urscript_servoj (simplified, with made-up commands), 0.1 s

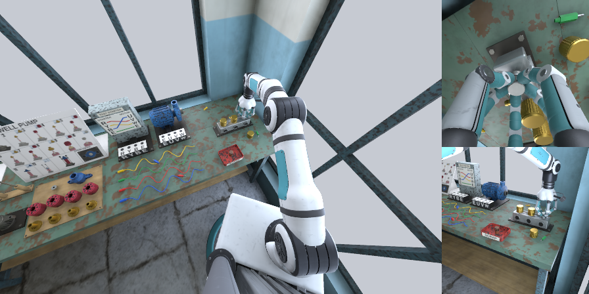R joints -23 61 54 0 64 -120, 718 273 86, 0 0 -100, -80 60 0, 20, tips 0 -15 144, 16 -5 143, 12 16 144, -11 16 144, -16 -5 144. Torso joints 630. Base. Head 18 58. Camera 9 210 811, 50 16 -85, 31 -95 0
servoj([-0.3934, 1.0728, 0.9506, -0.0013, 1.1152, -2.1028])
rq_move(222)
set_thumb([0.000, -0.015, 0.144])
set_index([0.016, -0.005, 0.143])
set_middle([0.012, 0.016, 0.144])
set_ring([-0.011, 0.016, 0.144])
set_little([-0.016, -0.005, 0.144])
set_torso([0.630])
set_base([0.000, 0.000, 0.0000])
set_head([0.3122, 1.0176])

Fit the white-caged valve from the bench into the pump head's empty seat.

rq_move(221)
set_thumb([0.000, -0.016, 0.144])
set_index([0.017, -0.005, 0.143])
set_middle([0.012, 0.017, 0.144])
set_ring([-0.011, 0.017, 0.144])
set_little([-0.017, -0.005, 0.144])
set_base([0.000, 0.000, 0.0001])
set_head([0.3109, 1.0149])
